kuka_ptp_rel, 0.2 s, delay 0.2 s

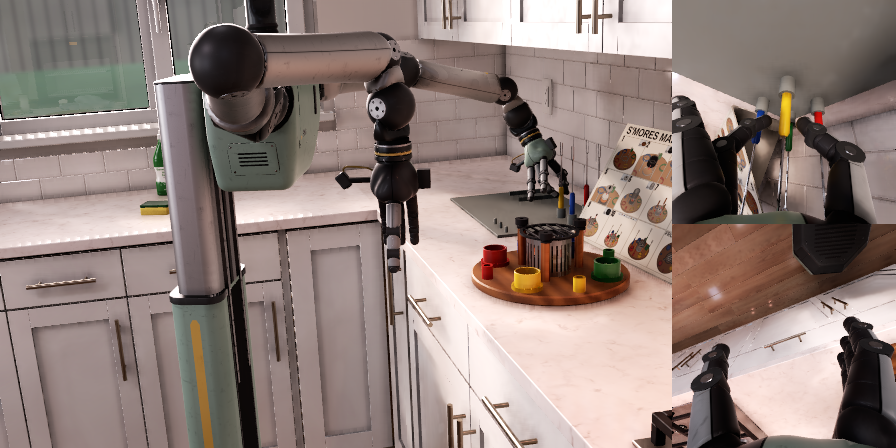R joints 157 74 -146 140 -85 17 59, 338 -357 193, 0 0 -100, 0 100 0, 126, tips 0 -75 145, 23 74 147, 0 74 147, -23 74 147. L joints 90 57 -111 51 -44 34 -28, 690 510 81, 43 -36 -83, 61 79 -3, 28, tips 0 24 145, 23 -99 132, 0 -22 147, -23 -100 132. Torso joints 824. Base. Camera 455 -1612 573, -16 95 -26, 99 15 -7

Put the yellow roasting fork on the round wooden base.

L: GRIP(23.1)
L: SET_thumb({thumb_x 0.0, thumb_y -3.9, thumb_z -0.1})
L: SET_middle({middle_x 0.0, middle_y 3.6, middle_z 0.4})
